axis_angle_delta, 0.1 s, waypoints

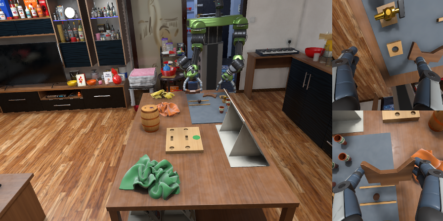R 662 -504 974, 56 -19 -81, -27 -96 4, 105, tips 0 -60 147, 12 62 147, -12 62 147. L 569 -175 883, -3 -1 -100, -59 -81 2, 126, tips 0 74 145, 12 -73 147, -12 -73 147. Base. Camera 2071 -1048 1552, -87 20 -44, 26 96 -6

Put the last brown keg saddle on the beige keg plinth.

right position: 0.0 0.1 0.0; gripper: 9.1; thumb: 0.0 3.7 -0.1; index: 0.0 -3.1 0.1; middle: 0.0 -3.2 0.1
left position: -4.9 -8.0 0.2; rotation: 0.84 0.19 -0.51 2.1; thumb: 0.0 0.0 0.0; index: 0.0 0.0 0.0; middle: 0.0 0.0 0.0
base: 0.0 0.0 0.0
